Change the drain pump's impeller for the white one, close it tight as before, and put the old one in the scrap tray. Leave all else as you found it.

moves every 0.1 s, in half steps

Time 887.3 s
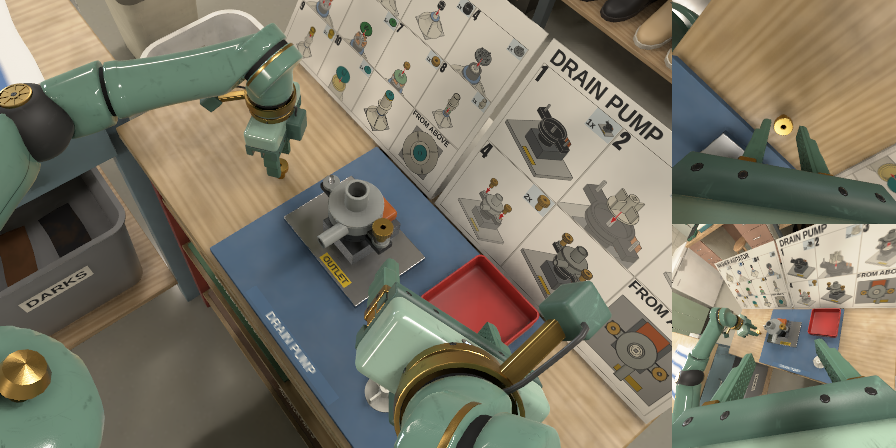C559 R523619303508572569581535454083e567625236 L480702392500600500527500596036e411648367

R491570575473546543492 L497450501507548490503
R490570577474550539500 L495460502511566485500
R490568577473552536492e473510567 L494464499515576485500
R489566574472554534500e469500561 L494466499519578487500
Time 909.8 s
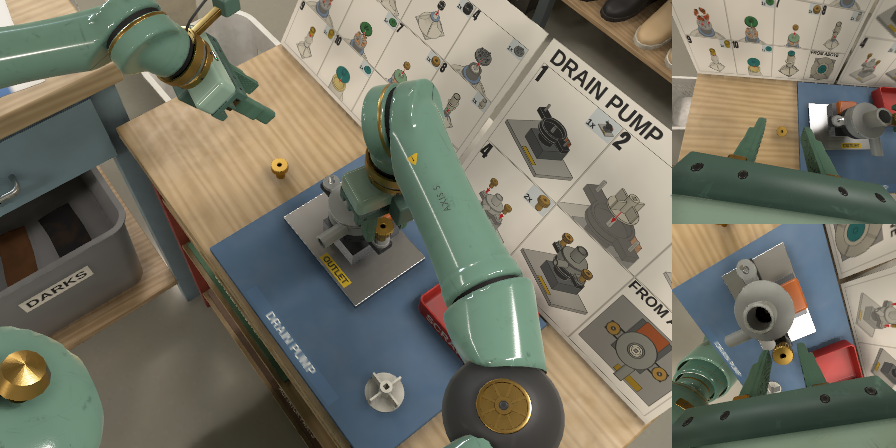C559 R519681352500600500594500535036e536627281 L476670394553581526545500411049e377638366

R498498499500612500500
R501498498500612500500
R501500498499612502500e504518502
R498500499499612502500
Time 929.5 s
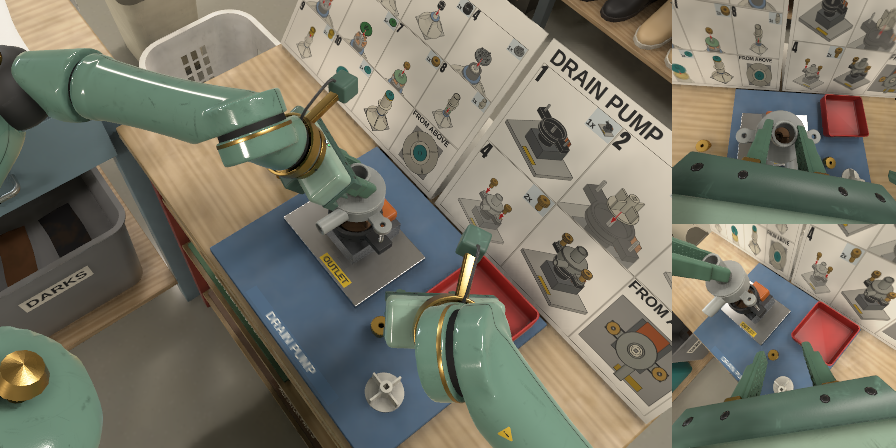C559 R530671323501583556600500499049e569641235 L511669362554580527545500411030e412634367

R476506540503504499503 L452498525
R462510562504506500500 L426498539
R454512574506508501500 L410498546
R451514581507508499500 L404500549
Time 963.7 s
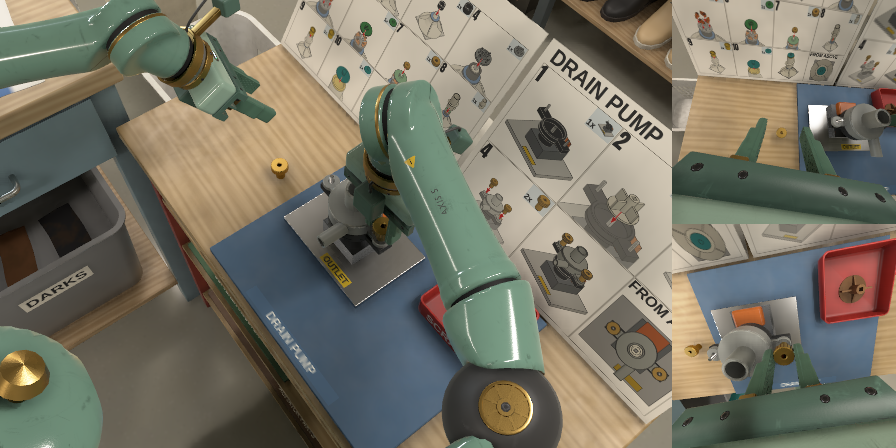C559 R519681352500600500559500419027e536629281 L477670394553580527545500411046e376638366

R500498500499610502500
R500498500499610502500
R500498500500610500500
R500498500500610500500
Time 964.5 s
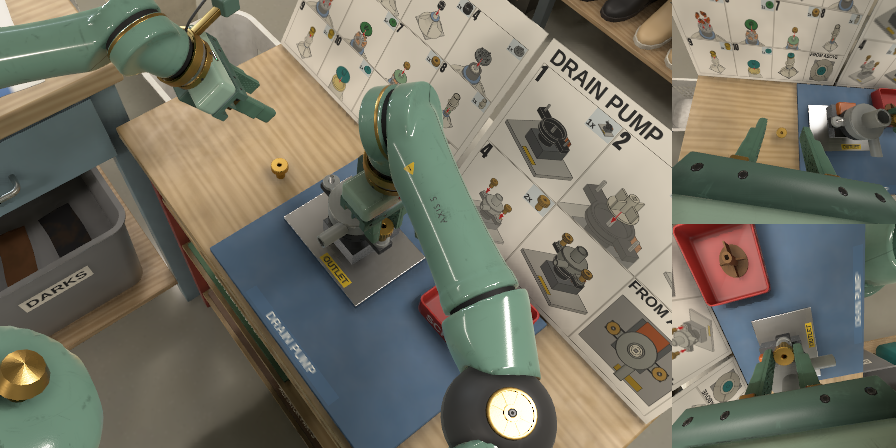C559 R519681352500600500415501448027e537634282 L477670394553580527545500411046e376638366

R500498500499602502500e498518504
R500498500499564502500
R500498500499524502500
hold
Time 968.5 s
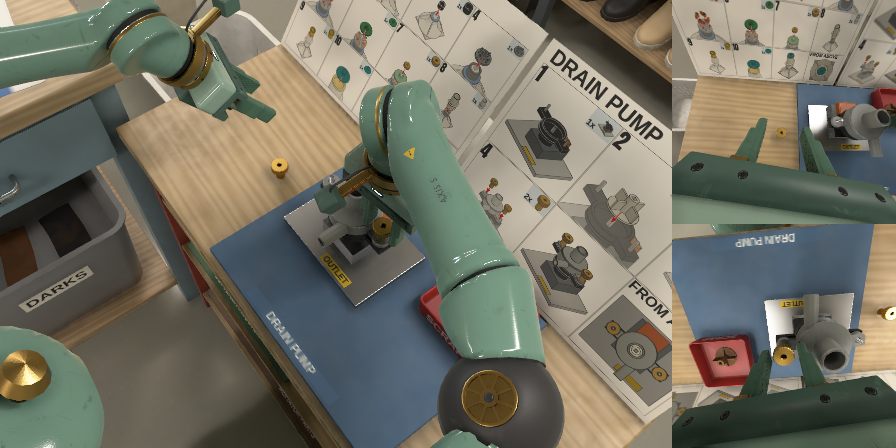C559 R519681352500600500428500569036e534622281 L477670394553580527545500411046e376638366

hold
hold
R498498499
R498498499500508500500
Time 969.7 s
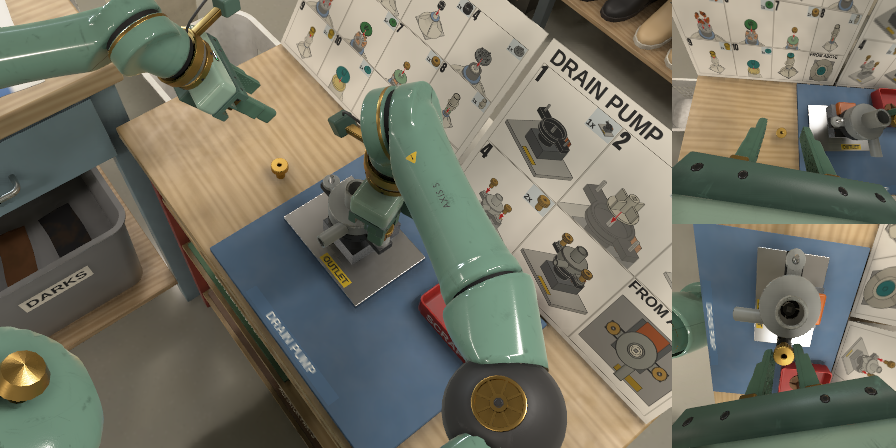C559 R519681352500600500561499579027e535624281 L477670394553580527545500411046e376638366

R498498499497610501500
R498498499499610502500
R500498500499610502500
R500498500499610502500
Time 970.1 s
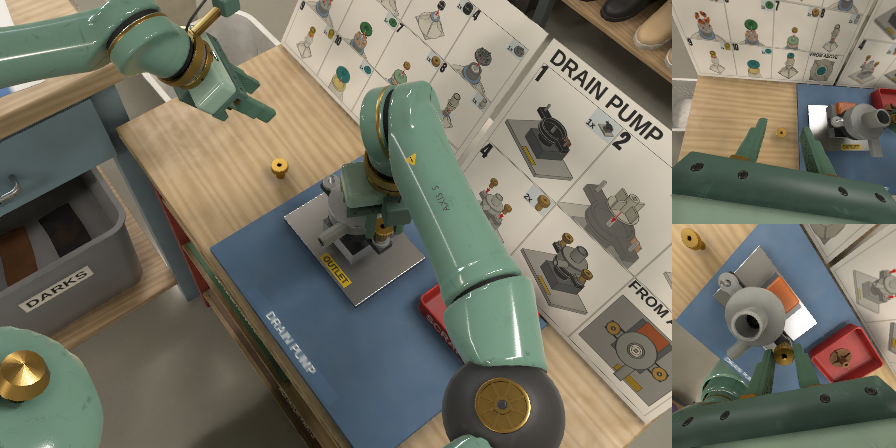C559 R519681351500600500600500509026e536626281 L477670394553580527545500411046e376638366

R500498500499610502500
R500498500499610502500
R500498500499610502500
R500498500500612500500
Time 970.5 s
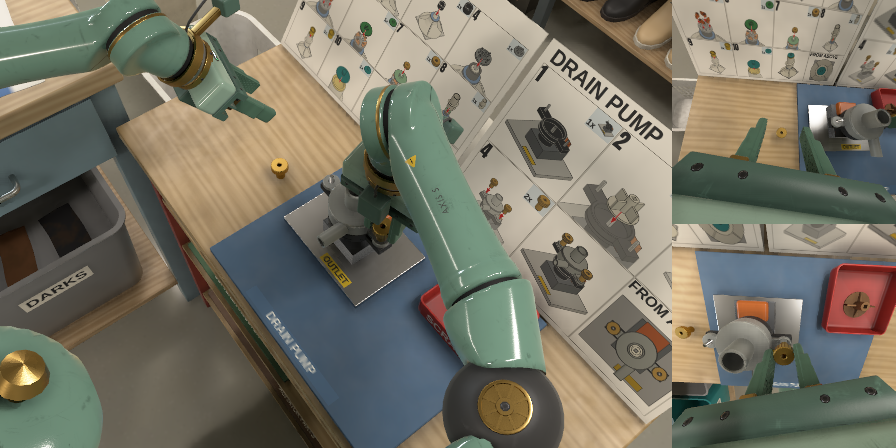C559 R519681352500600500574500433026e536628281 L477670394553580527545500411046e376638366

R500498500500610500500
R500498500499610502500
R500498500499610502500e501518503
R500498500500610500500
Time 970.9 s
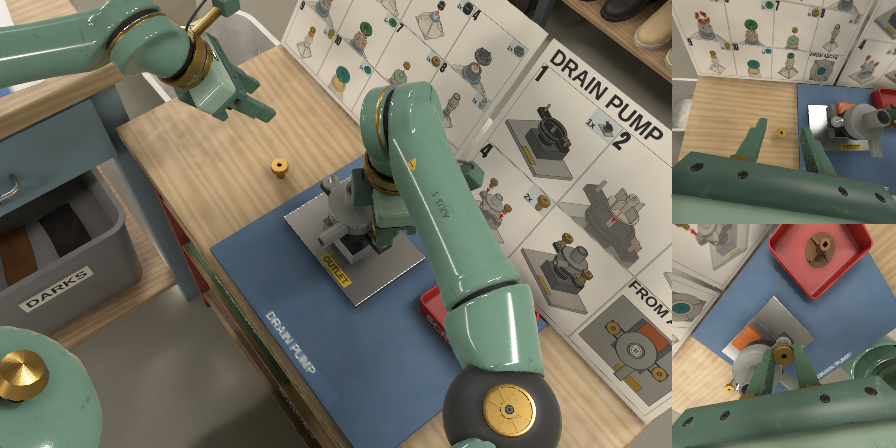C559 R519681352500600500501500400026e536630281 L477670394553580527545500411046e376638366

R500498500498612499500
R500498500497612501500
R500498500499610502500
R500498500500610500500
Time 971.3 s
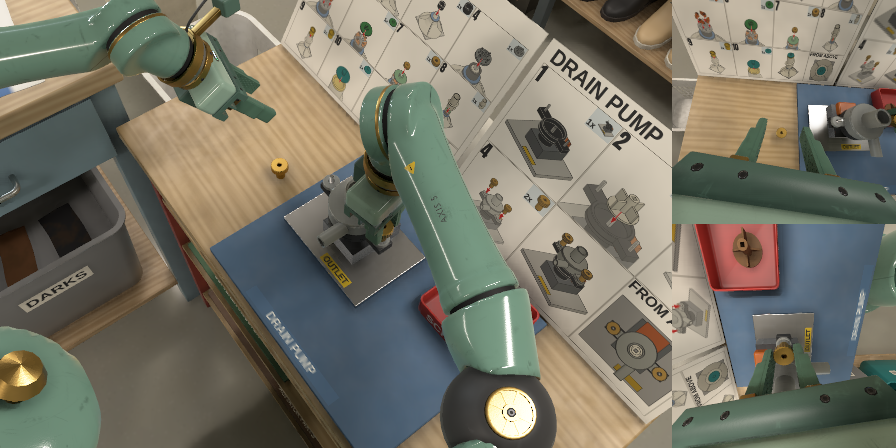C559 R519681352500600500427500432026e536633282 L477670394553580527545500411046e376638366

R500498500500610500500
R500498500499602502500
R500498500499564502500
R500498500499524502500
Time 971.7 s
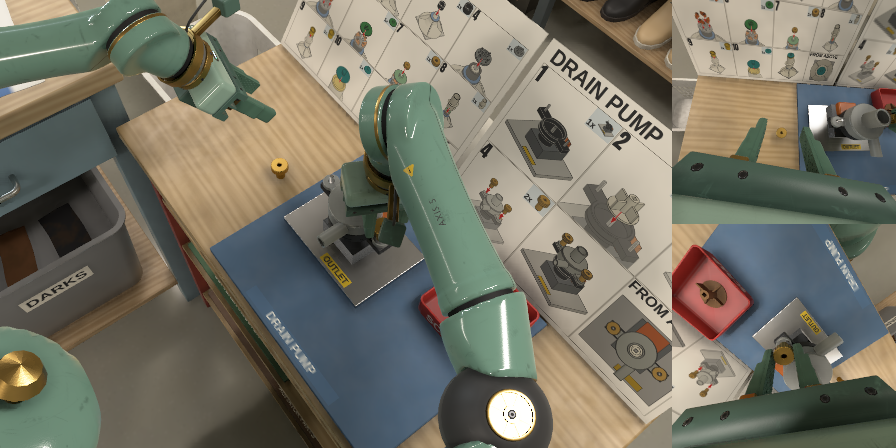C559 R519681352500600500401500484026e536635282 L477670394553580527545500411046e376638366

hold
hold
R501498498500498500514
R501498498500498500510
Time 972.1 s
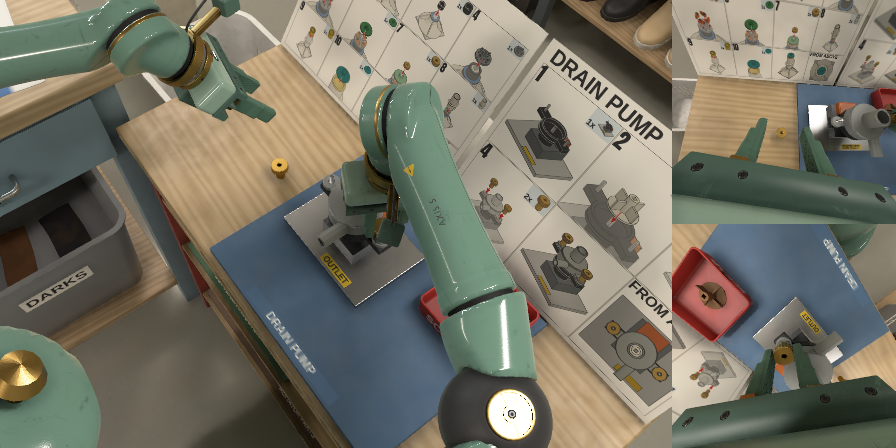C559 R519681352500600500401500485037e536635282 L477670394553580527545500411046e376638366

hold
R498498499500500500500
R498500499500476500500
R498500499500432500500
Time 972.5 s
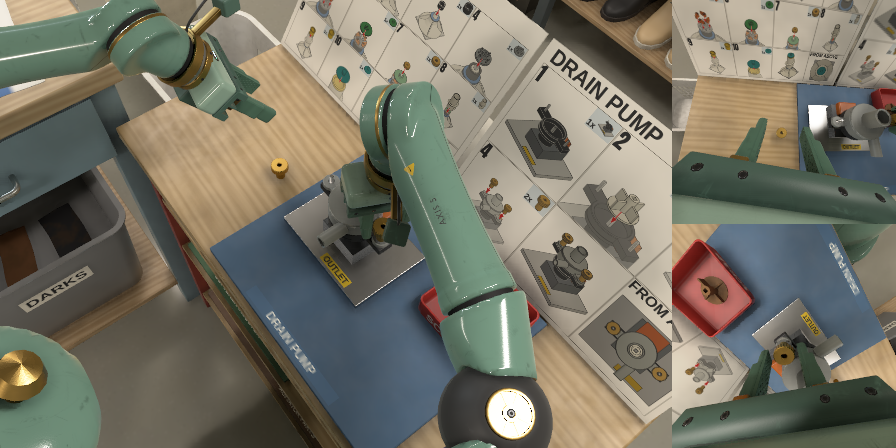C559 R519682352500600500404500471036e536635282 L477670394553580527545500411046e376638366

R501498498503400499500
R500498500503390499500
R499498497500390500500
R498498499500390500500
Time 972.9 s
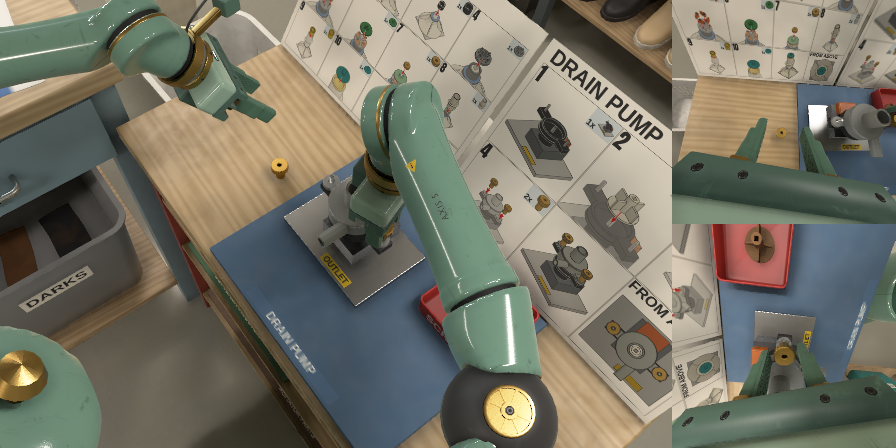C559 R519681352500600500455500411036e536632282 L477670394553580527545500411046e376638366

R498498499503390499500e502496501
R500498500503390499500
R501500498501390498500
R499498497501390498500
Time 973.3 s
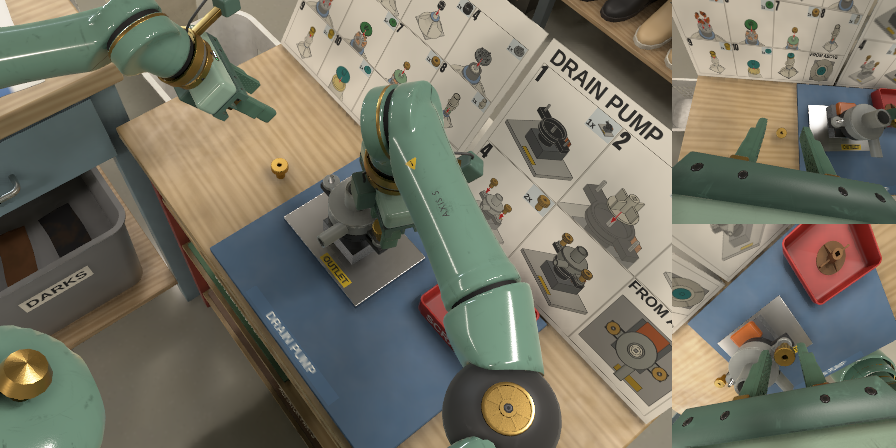C559 R519681352500600500535500406036e536630281 L477670394553580527545500411046e376638366

R499498497500390500500
R500498500502390501500
R500500500502390501500
R498498499501390498500
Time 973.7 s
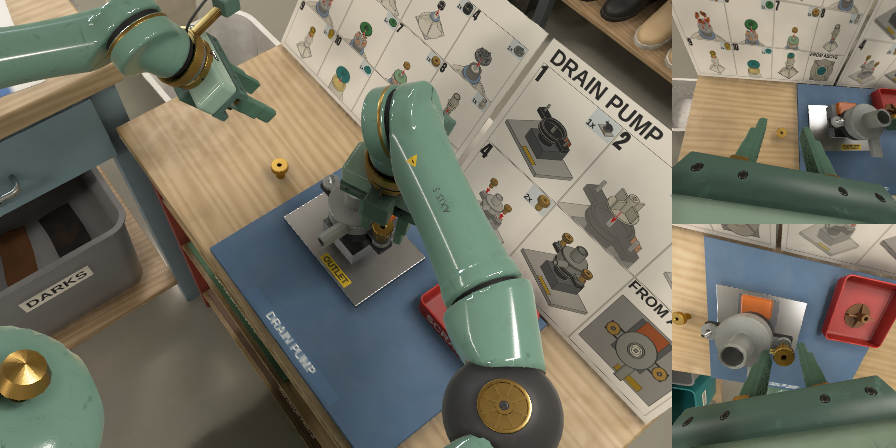C559 R519682352500600500593500462036e536628281 L477670394553580527545500411046e376638366

R498498499503390499500
R498498499502390501500
R501500498500390500500
R501498498501390498500
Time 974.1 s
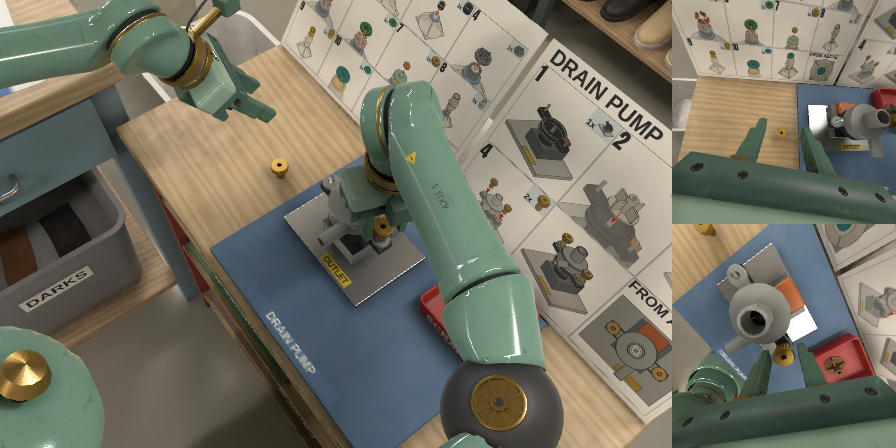C559 R519682352500600500591500543036e535626281 L477670394553580527545500411046e376638366

R498498499502390501500
R498498499502390501500
R501498498500390500500
R501498498501390498500
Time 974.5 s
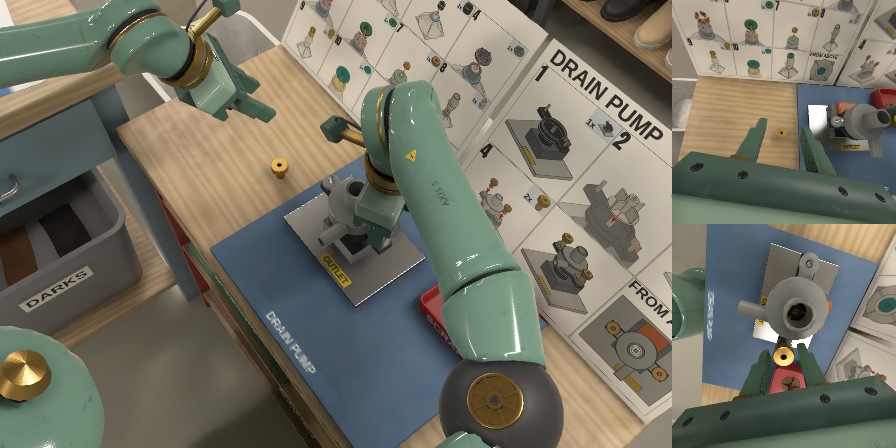C559 R519681352500600500530500595036e535624281 L477670394553580527545500411046e376638366

R500498500503390499500
R498498499502390501500
R499498497500390500500
R499500497501390498500
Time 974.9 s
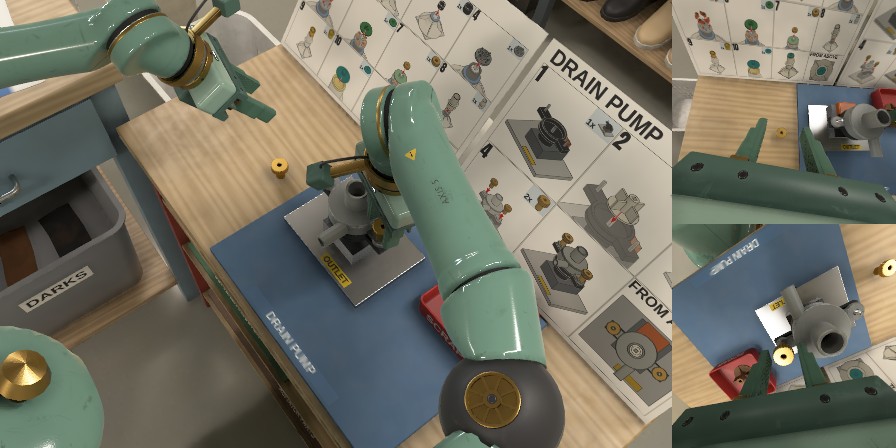C559 R519681352500600500451500587036e534623281 L477670394553580527545500411046e376638366

R500500500500414500500
R500498500500458500500
hold
hold
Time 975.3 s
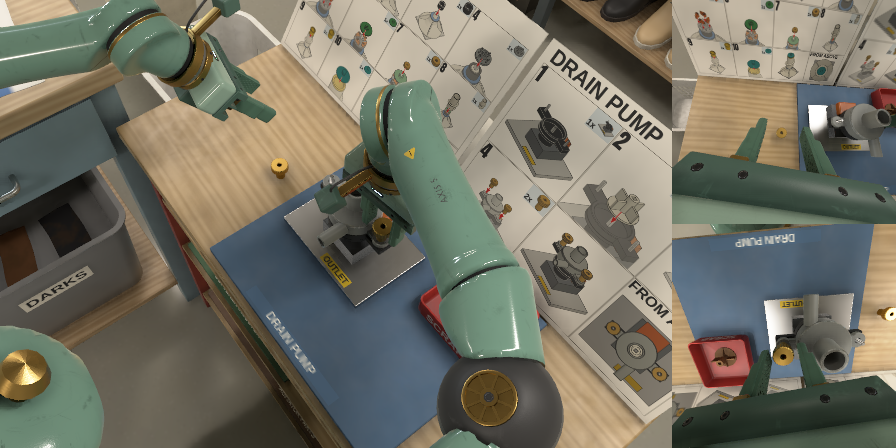C559 R519681352500600500428500569036e534622281 L477670394553580527545500411046e376638366

R501498498500502500464
hold
hold
R498500499
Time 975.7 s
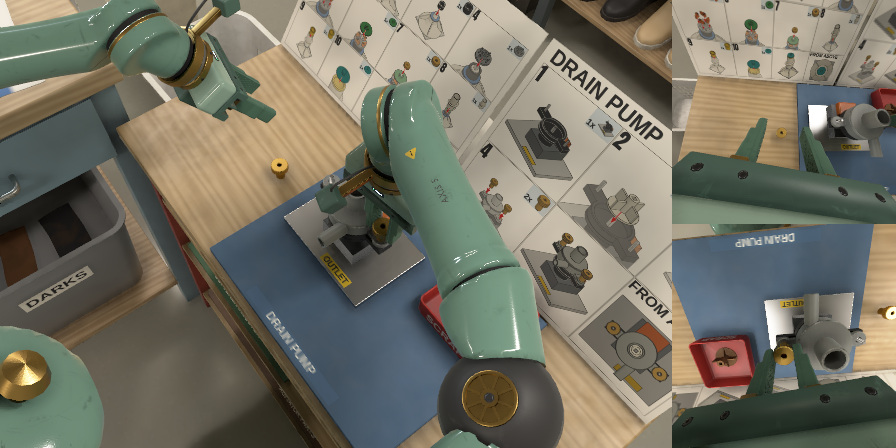C559 R519681352500600500428500570025e534622281 L477670394553580527545500411046e376638366

R498500499500524500500
R498500499500568500500
R498500499500600500500
R498500499499608502500e504510502
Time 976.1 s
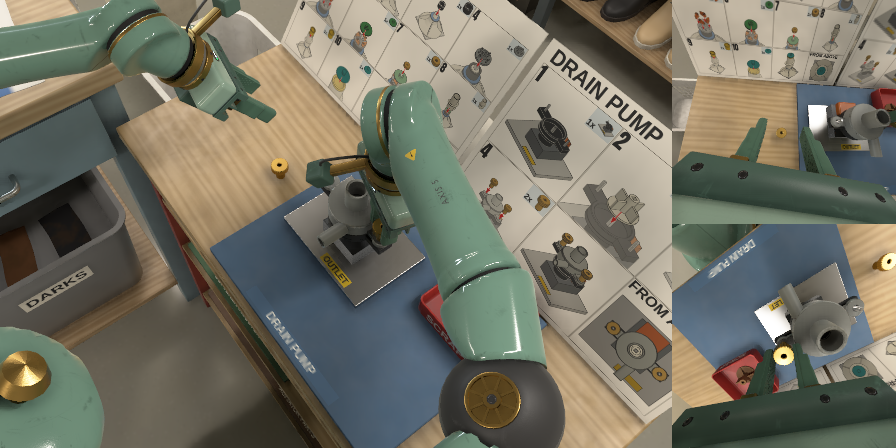C559 R519681352500600500474500596025e534622281 L477670393553580527545500411046e376638366

R498500499499610502500
R498500499499610502500
R498500499497610501500
R497500501497610501500
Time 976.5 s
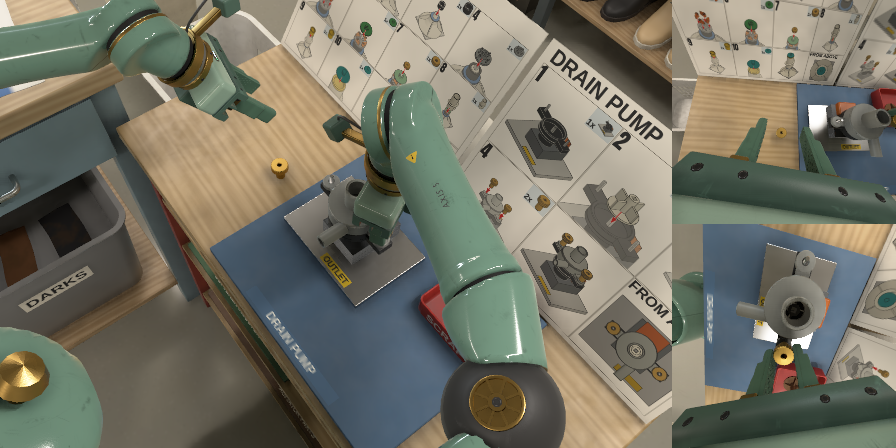C559 R519681351500600500553500585025e535624281 L477670393553580527545500411046e376638366

R497500501500610500500
R497498501500610500500e504514502
R499498502499610502500
R499498502499610502500
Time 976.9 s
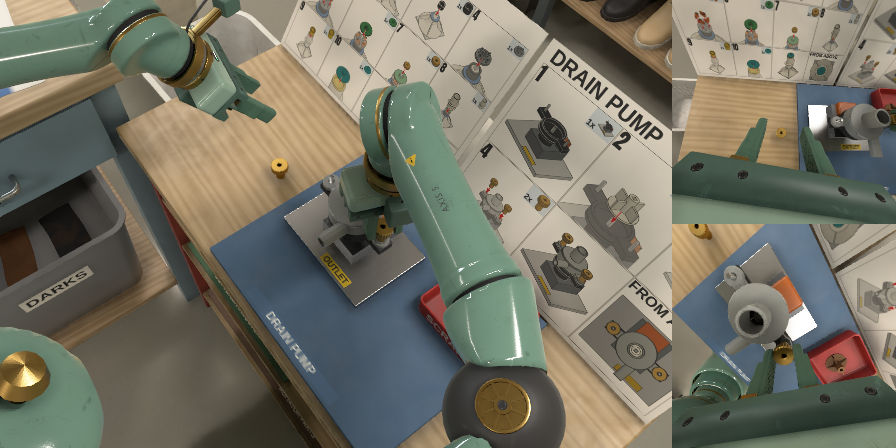C559 R519681351500600500598500519025e536626281 L477670393553580527545500411046e376638366

R499498502499610502500
R499498502499610502500
R499498502499610502500
R499498502499612502500
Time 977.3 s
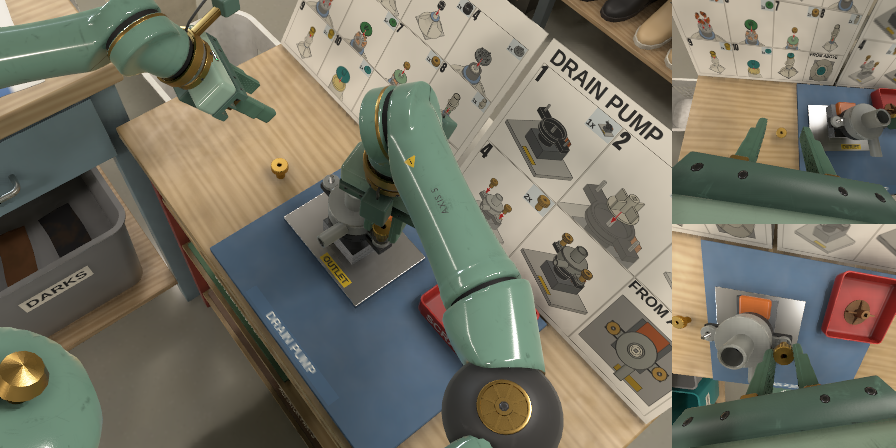C559 R519681351500600500581500441025e536628281 L477670393553580527545500411046e376638366

R499498502500612500500
R499498502500610500500
R502498501499610502500
R502498501499610502500
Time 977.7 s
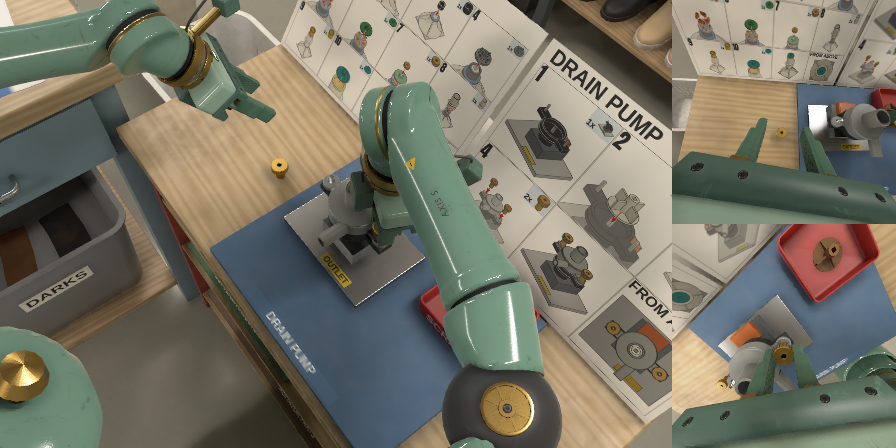C559 R519681352500600500511500401025e536630281 L477670394553580527545500411046e376638366

R502498501500610500500
R502498501500610500500e501518503
R500498500497612501500
R500498500499612502500
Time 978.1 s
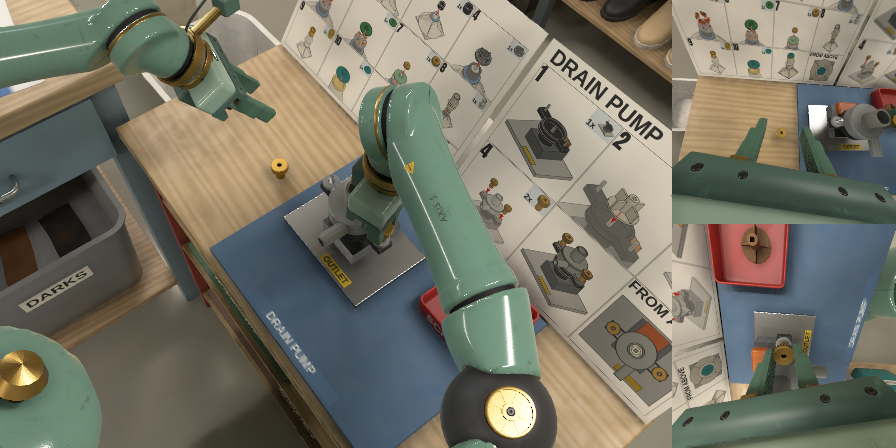C559 R519682352500600500435500424025e536633282 L477670394553580527545500411046e376638366

R500498500499610502500
R500498500499610502500
R500498500499586502500
R501498498499542502500
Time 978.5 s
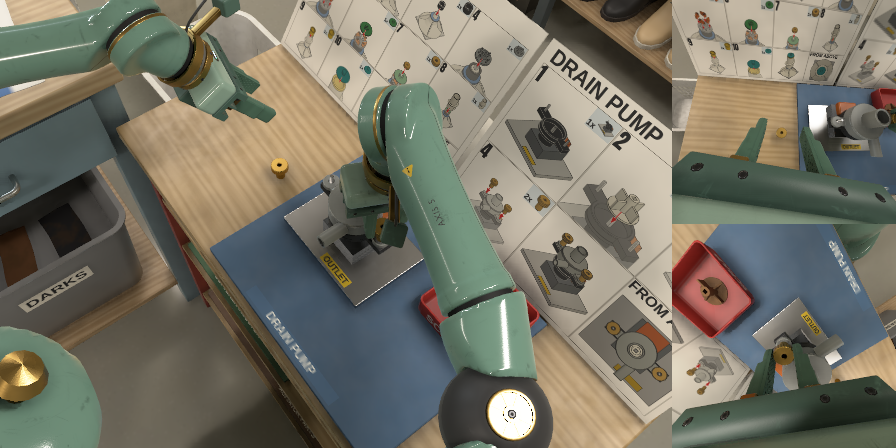C559 R519682352501600500402501483025e536635282 L477670394553580527545500411046e376638366

R501498498499512502500
hold
hold
R500498500499500502514
R500498500499500502511
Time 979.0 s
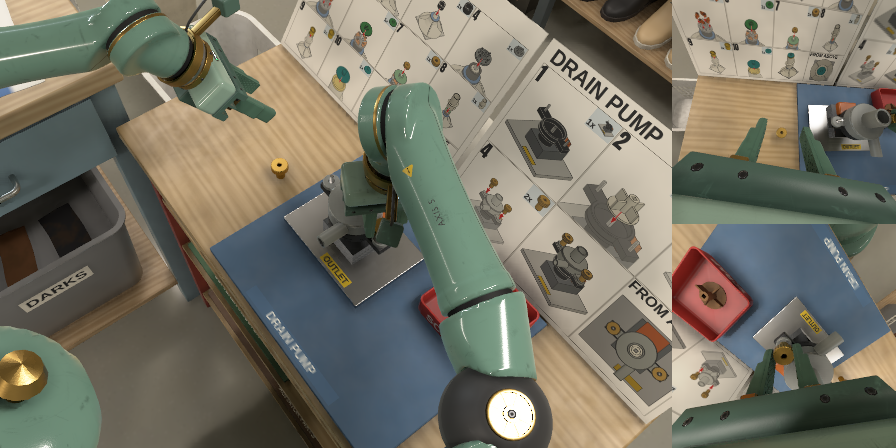C559 R519682352501600500401501485030e536635282 L477670394553580527545500411046e376638366

hold
hold
R499498497500474500500
R499498497500430500500
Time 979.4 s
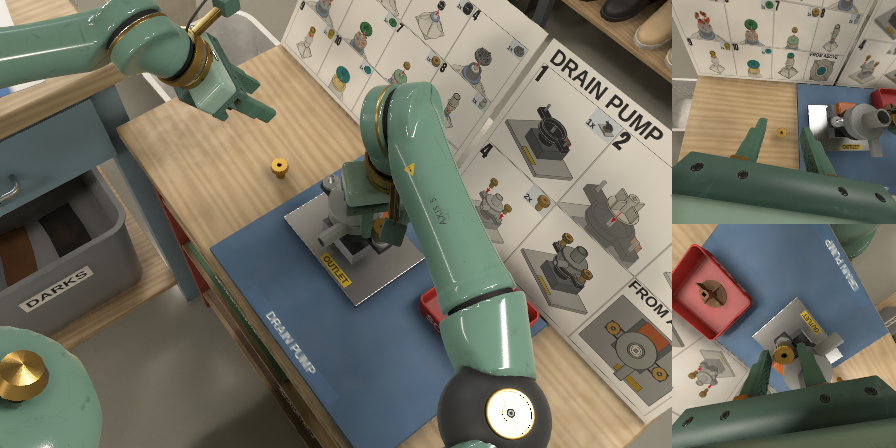C559 R519682352500600500403500478036e536635282 L477670394553580527545500411046e376638366

R499498497503400499500
R498500499503392499500
R500500500500390500500
R500498500500390500500
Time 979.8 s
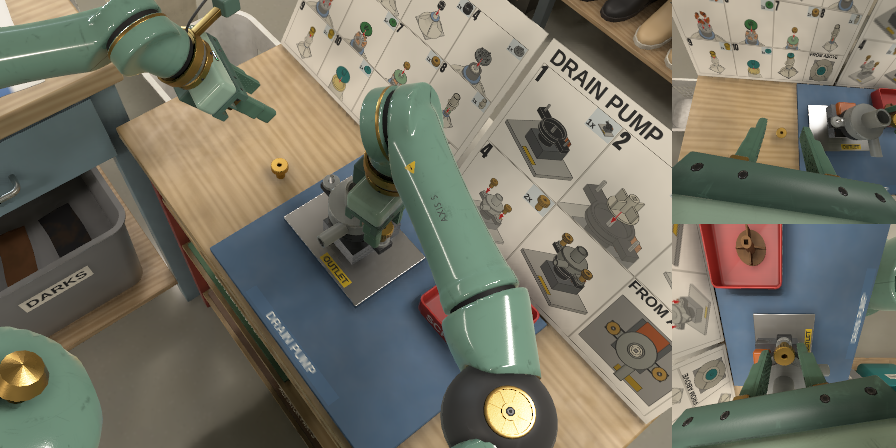C559 R519682352500600500446500416036e536632282 L477670394553580527545500411046e376638366

R499498497503390499500
R499498497503390499500
R500498500501390498500
R500498500501390498500
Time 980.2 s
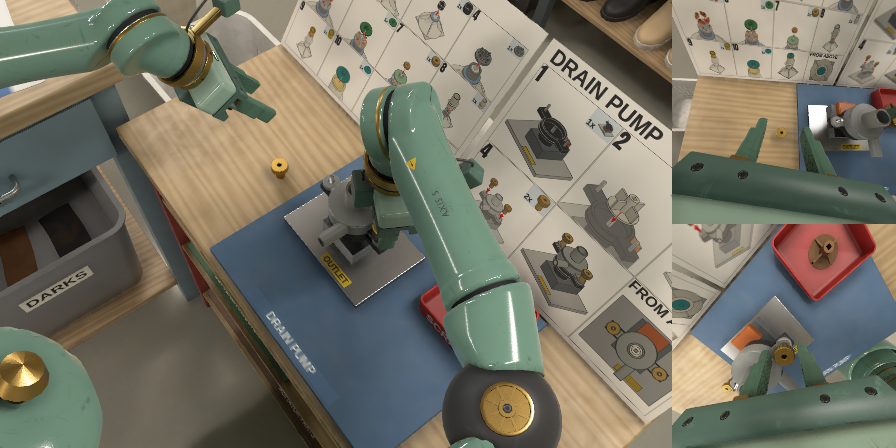C559 R519682352500600500525500403036e536629281 L477670394553580527545500411046e376638366

R500498500502390501500
R499498497502390501500
R499500497501390498500
R498498499501390498500e498496499
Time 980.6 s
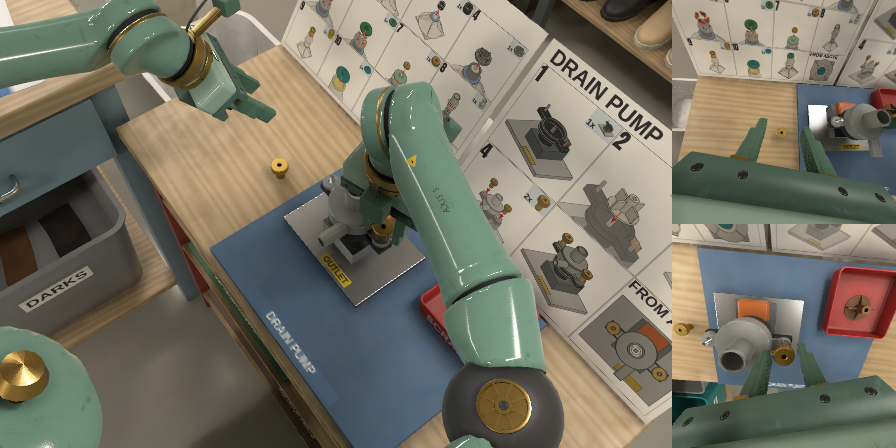C559 R519682352500600500588500453036e536627281 L477670394553580527545500411046e376638366

R500498500500388500500
R501500498502390501500
R501498498502390501500
R498498499501390498500
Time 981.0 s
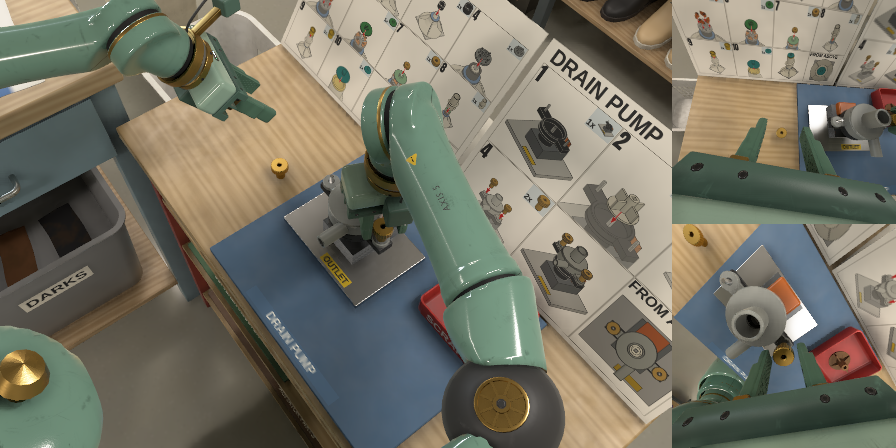C559 R519682352500600500594500533036e535626281 L477670394553580527545500411046e376638366

R498498499501390498500
R498498499502390501500
R501498498502390501500
R501500498500390500500
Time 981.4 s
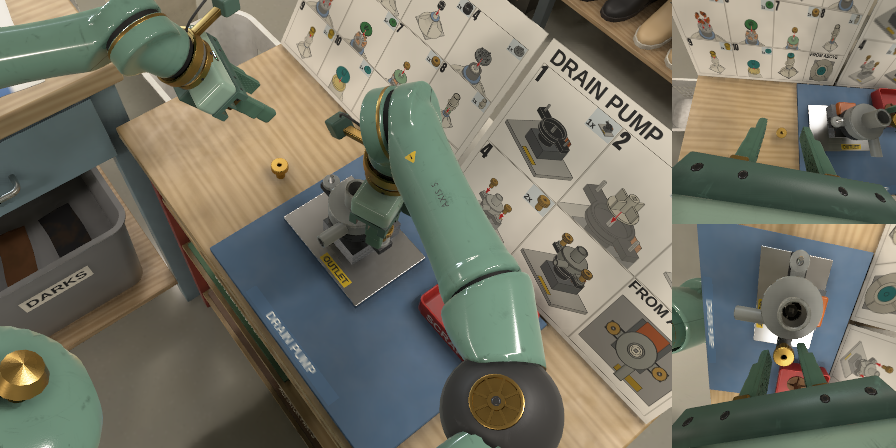C559 R519681352500600500540500592036e535624281 L477670394553580527545500411046e376638366

R498500499500390500500
R498498499500390500500
R501498498503390499500
R501498498503390499500
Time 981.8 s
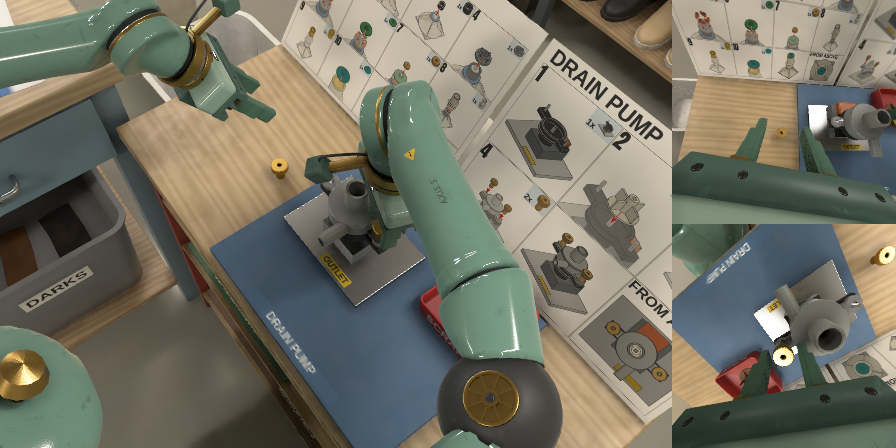C559 R519682352500600500460500592036e534623281 L477670394553580527545500411046e376638366

R500498500500414500500
R498498499500458500500
hold
hold
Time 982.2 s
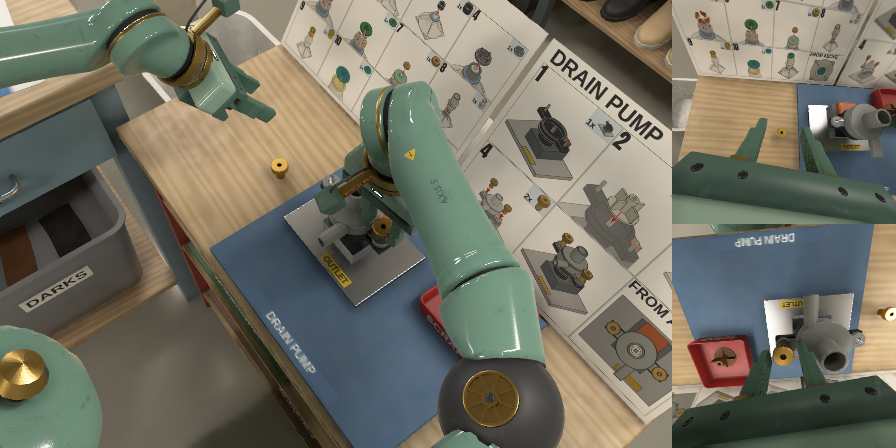C559 R519682352500600500428500569036e534622281 L477670394553580527545500411046e376638366

R500498500500502500464
hold
R498500499500500500500
hold
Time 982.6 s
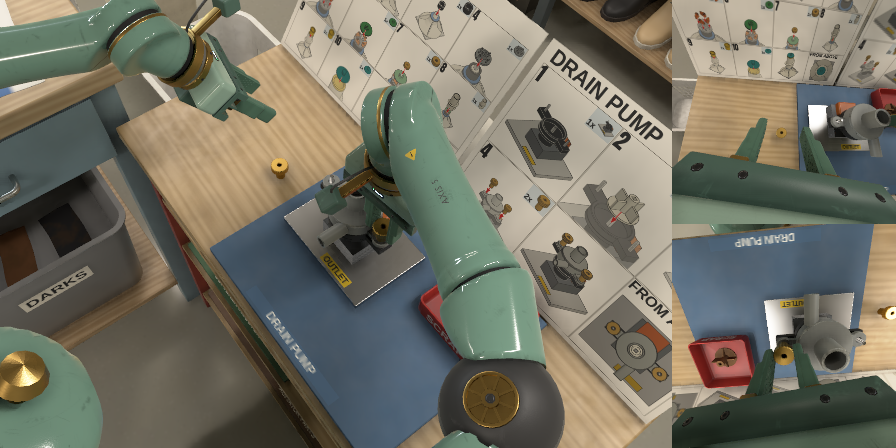C559 R519681352500600500428500569026e534622281 L477670394553580527545500411046e376638366

R498500499500524500500
R498500499500568500500
R498500499497600501500
R498500499497608501500
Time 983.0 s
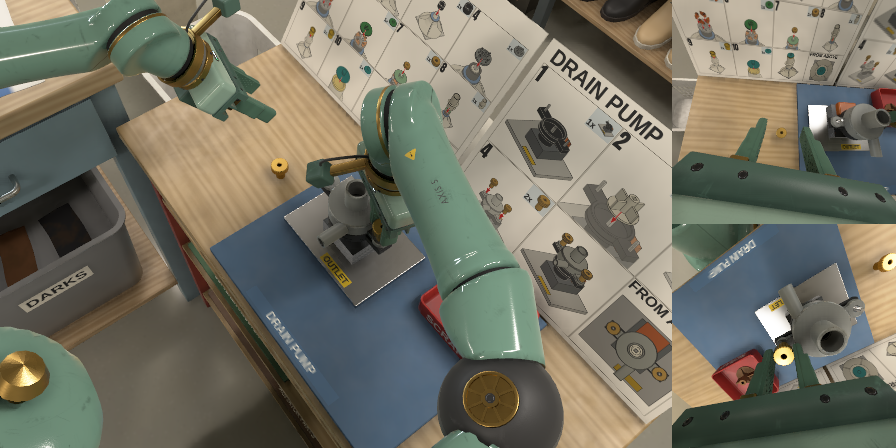C559 R519681352500600499474500596026e534623281 L477670394553580527545500411046e376638366

R498500499500610500500e506514501
R500498500500610500500
R500498500500610500500
R500498500500610500500
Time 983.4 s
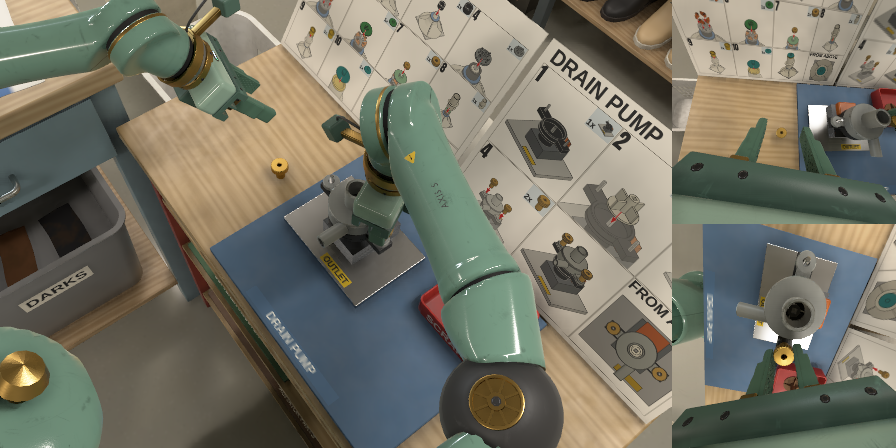C559 R519682352500600500553500585025e535625281 L477670393553580527545500411046e376638366

R500498500500610500500
R500498500499610502500
R500498500499610502500
R500498500499610502500
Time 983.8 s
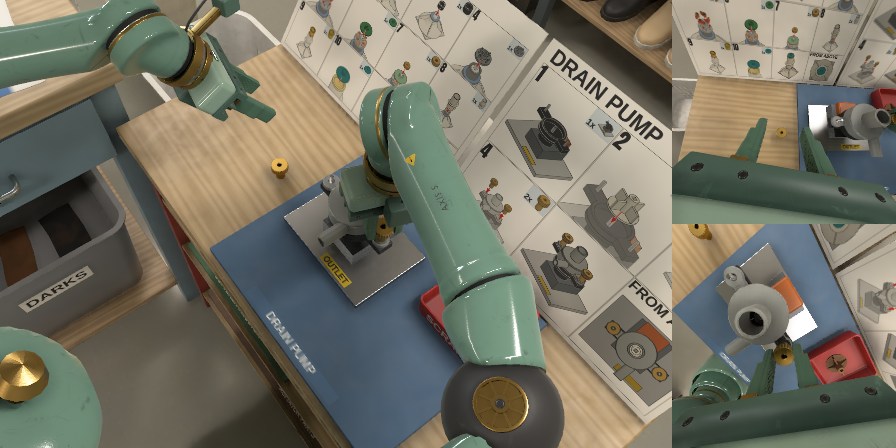C559 R519682352500600500598500519025e535626281 L477670394553580527545500411046e376638366

R500498500499610502500
R500498500499612502500
R500498500499612502500
R500498500499610502500
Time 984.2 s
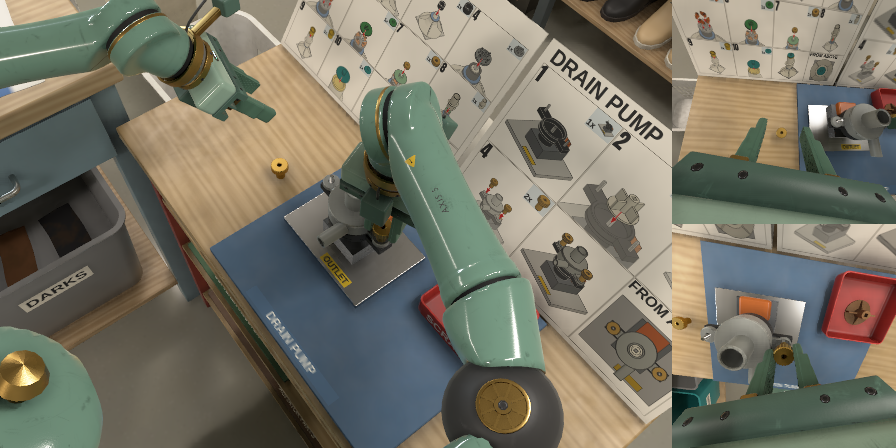C559 R519682352500600500580500441025e536627281 L477670394553580527545500411046e376638366

R500498500499610502500
R500498500500610500500e503518503
R500498500500610500500
R500498500499610502500
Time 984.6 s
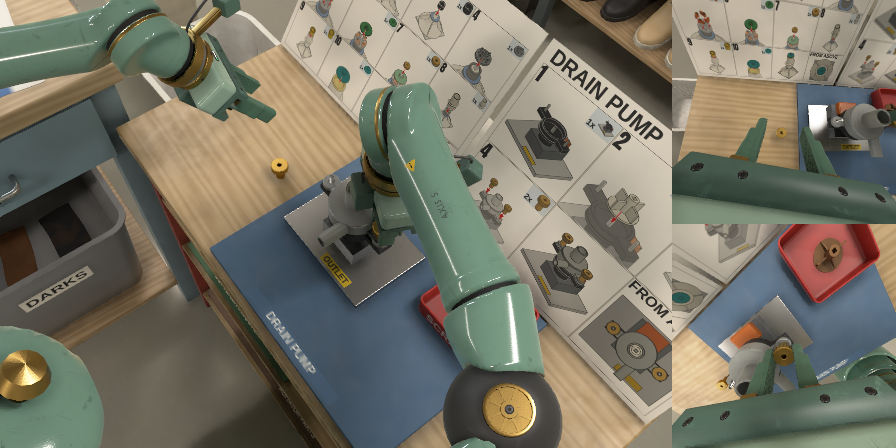C559 R519682352500600500512500401025e536630281 L477670394553580527545500411046e376638366

R500498500499612502500
R500498500499612502500
R500498500499612502500
R500498500499614502500
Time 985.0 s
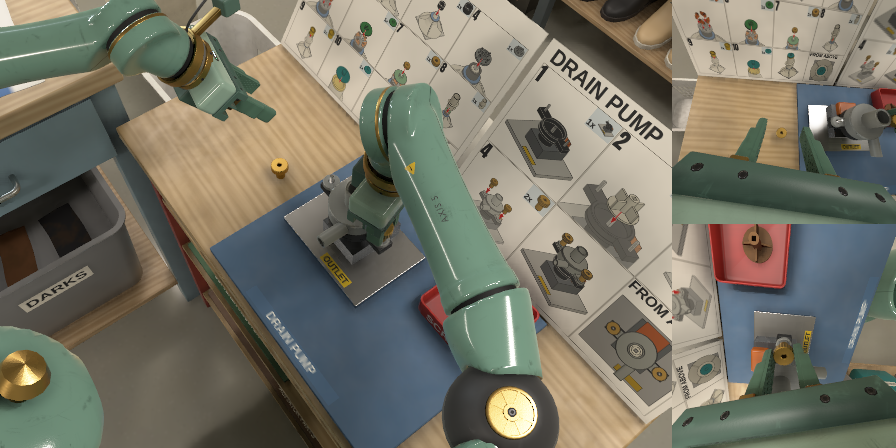C559 R519682352500600500436500423027e537633282 L477670394553580527545500411046e376638366

R500498500497614501500
R500498500497614501500
R500498500500590500500
R500498500500544500500
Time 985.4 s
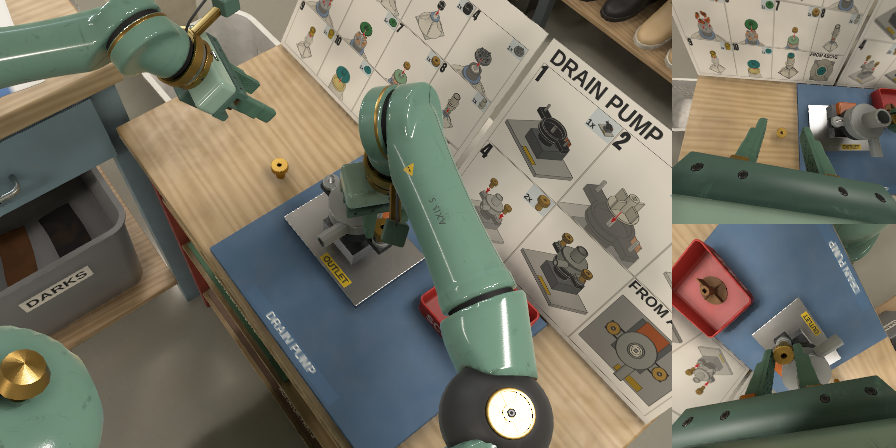C559 R519682352500600500402500482027e536635282 L477670394553580527545500411046e376638366

hold
hold
R501498498500516500500
R501498498500526500500
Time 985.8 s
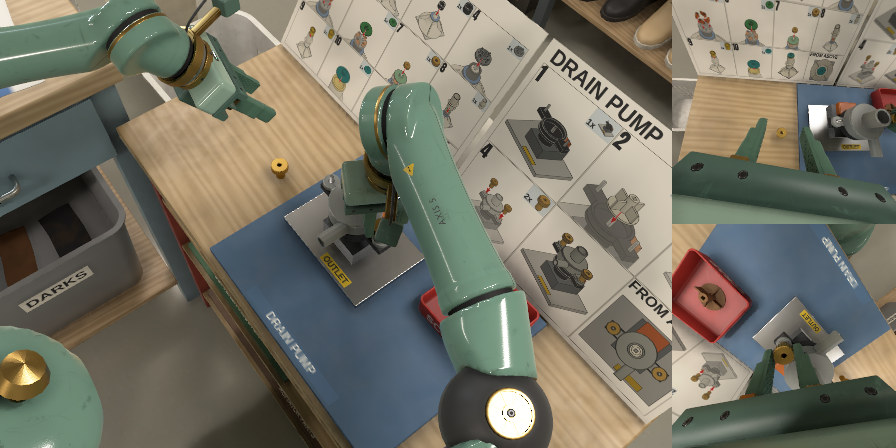C559 R519682352500600500401500489027e536635282 L477670394553580527545500411046e376638366

R501498498500520500500
hold
hold
R500498500500502500514 L503510499488488501500
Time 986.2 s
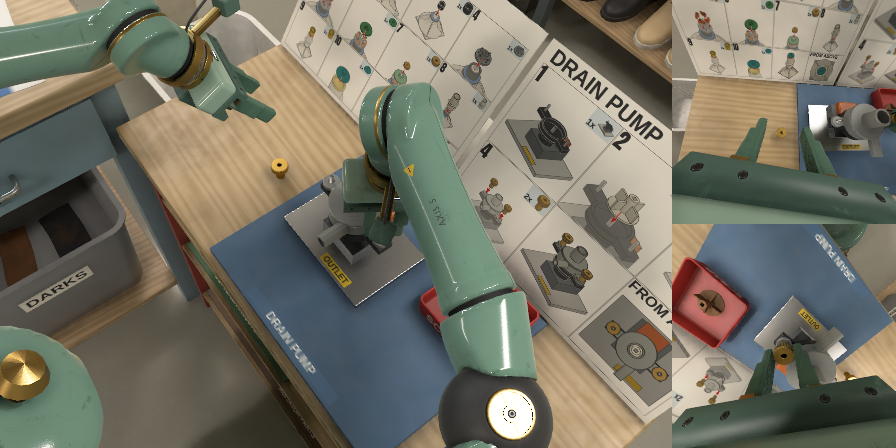C559 R519682352500600500400500494028e536635282 L477670394553580527546499411046e376638366

R500496500500502500509 L505522498477474503500
R499476497 L510534498466458507500
R500454496502498501500 L512540497461446509500
R501454487504474500500 L511544496458440510500
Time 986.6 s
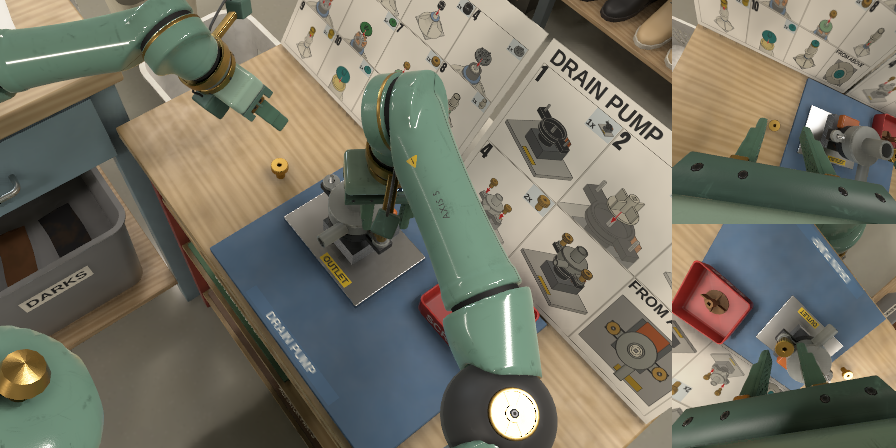C559 R519675351500600501400500492036e536632282 L479678393541589521573482434046e384639368

R506466476510446498503 L511548496459436513500
R508480471513430495500 L511548496462434516500
R508488466516422494500 L511546496466432518500
R507492464515420491500 L506546496470432518500
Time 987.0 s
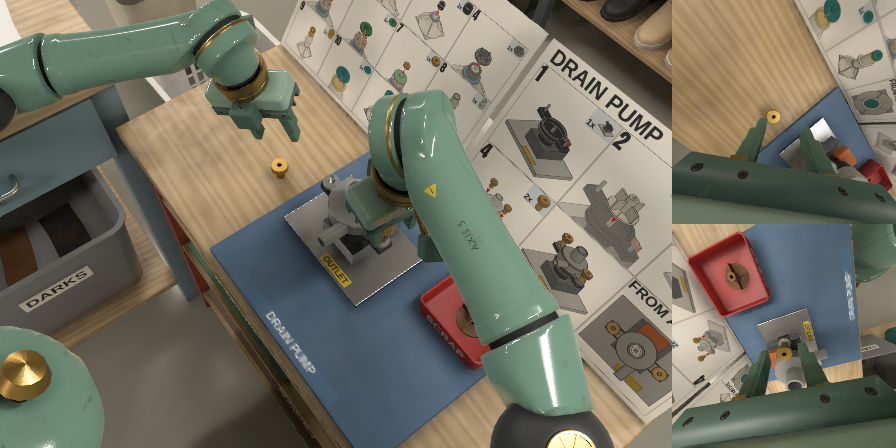C559 R521672345501599511418507442039e545630274 L481688393522597511597480484046e397641369

R509492465513420490500 L502548495474432519500
R508492466515420487500 L498546495478434521500
R508494466515420485504 L495540496482440521500
R506492466514420482500 L495530498488454517500
